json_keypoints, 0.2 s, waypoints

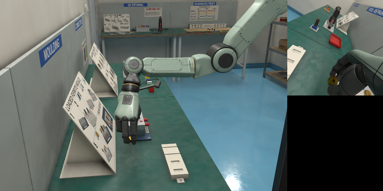R 701 99 101, 1 0 -100, 33 94 0, 21, tips 19 34 149, 31 75 150, 8 73 150, -13 50 69. Base. Camera 782 981 597, -13 -93 -35, -99 15 -1
{"arm": {"points": [700.1, 99.4, 220.7, 694.3, 79.6, 100.7, 707.8, 118.3, 100.7], "thumb": [19.4, 33.8, 148.8], "index": [31.1, 75.0, 149.9], "middle": [7.8, 72.9, 149.9], "ring": [-13.3, 49.6, 69.3]}, "base": [0.0, 0.0, 0.000]}

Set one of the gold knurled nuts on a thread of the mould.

{"arm": {"points": [692.2, 58.3, 240.3, 686.3, 46.8, 120.3, 698.9, 70.7, 120.4], "thumb": [21.0, 49.3, 144.8], "index": [29.5, 68.0, 147.8], "middle": [7.3, 65.7, 147.1], "ring": [-13.3, 51.0, 67.8]}, "base": [-0.1, 0.0, 0.000]}
